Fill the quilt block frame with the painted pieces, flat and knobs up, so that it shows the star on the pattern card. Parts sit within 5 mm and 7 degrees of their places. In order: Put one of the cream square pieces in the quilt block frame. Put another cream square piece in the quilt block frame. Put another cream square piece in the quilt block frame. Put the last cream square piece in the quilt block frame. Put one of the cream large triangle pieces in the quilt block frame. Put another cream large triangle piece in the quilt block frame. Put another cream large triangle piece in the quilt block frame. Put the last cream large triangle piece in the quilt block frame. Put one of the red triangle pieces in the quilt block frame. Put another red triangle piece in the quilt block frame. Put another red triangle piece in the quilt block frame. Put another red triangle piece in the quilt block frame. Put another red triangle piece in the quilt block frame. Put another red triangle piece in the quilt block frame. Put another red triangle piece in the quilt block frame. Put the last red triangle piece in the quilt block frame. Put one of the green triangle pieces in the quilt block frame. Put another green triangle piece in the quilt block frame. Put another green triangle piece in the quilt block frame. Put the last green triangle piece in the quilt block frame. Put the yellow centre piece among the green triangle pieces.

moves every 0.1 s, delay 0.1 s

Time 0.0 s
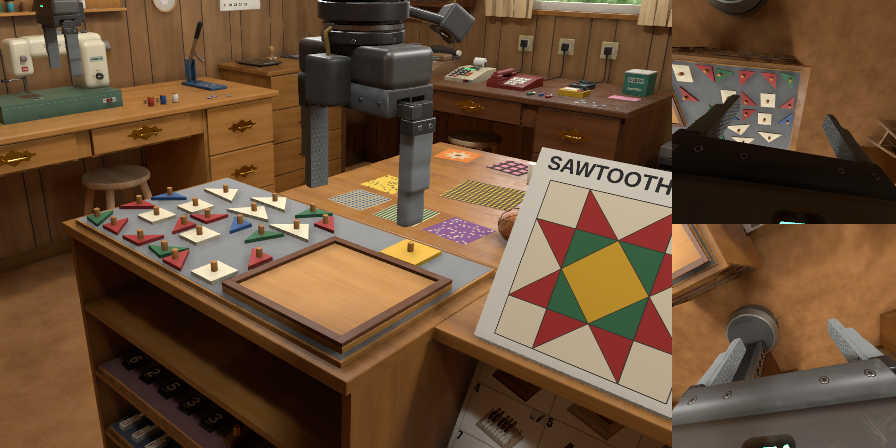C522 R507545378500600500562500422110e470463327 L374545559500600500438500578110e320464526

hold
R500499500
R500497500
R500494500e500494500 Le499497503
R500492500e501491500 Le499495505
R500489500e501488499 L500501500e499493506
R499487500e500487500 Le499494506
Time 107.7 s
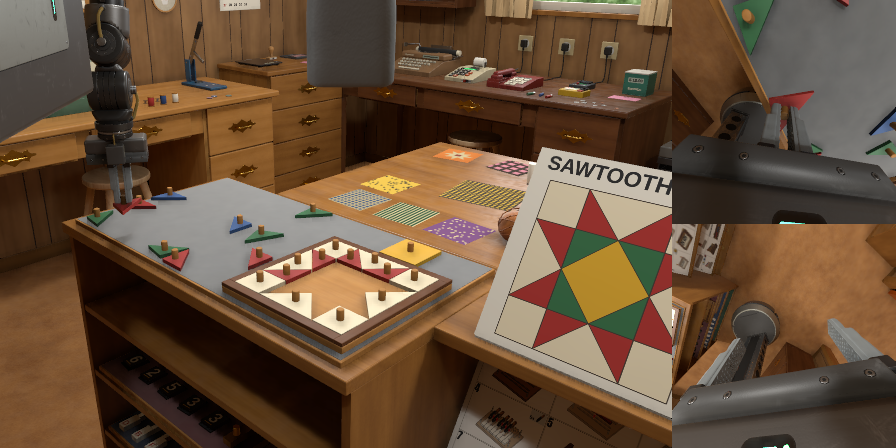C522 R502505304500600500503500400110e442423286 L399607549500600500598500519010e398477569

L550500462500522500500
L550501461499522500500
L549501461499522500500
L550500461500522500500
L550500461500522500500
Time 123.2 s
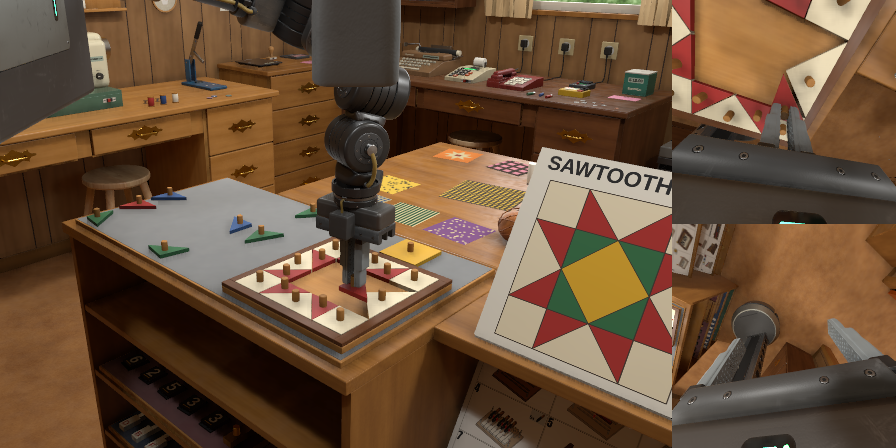C522 R502505305500600500503500400110e442423286 L509611469500600500581500442011e489515520

L500505500
L500513500
L500518500
L500518500
L501513499
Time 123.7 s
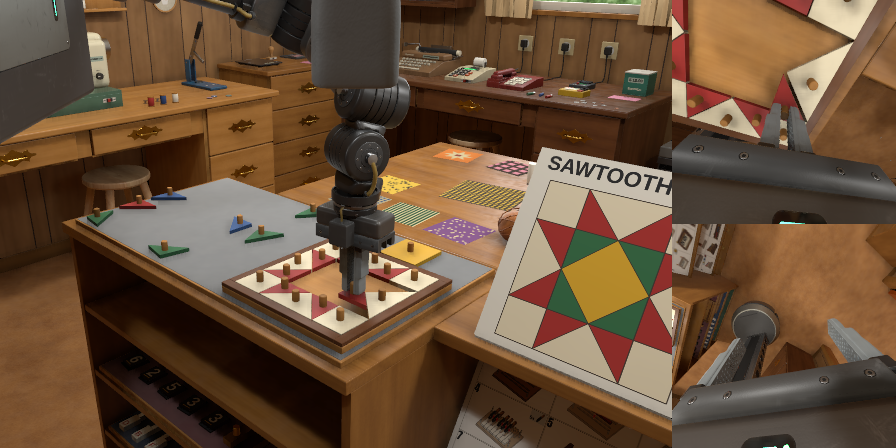C522 R502505304500600500503500400110e442423286 L509615469500600500581500442011e489518519

L501508497
L501503496
L500502497
L500501498500499500514
L500501499500499500512
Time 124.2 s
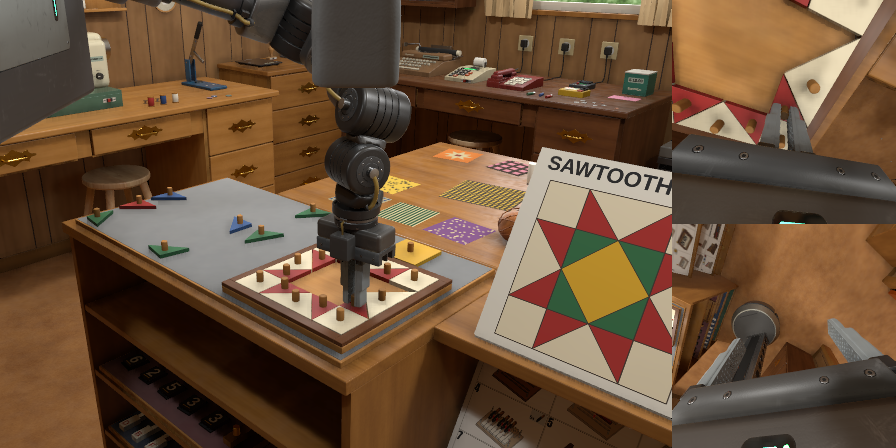C522 R502505304500600500503500400110e442423286 L509619468500600500581500442011e489520517

hold
hold
hold
hold
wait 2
L500486500e503488503
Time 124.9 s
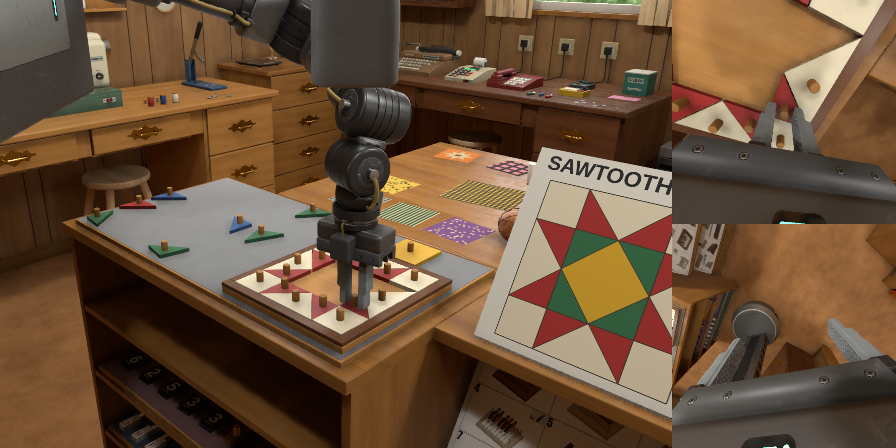C522 R502505304500600500503500400110e442423286 L509619468500600500582500443023e489521517

L498474502
L490472511
L477483523500500500509
L466493536
L459498543500499500500
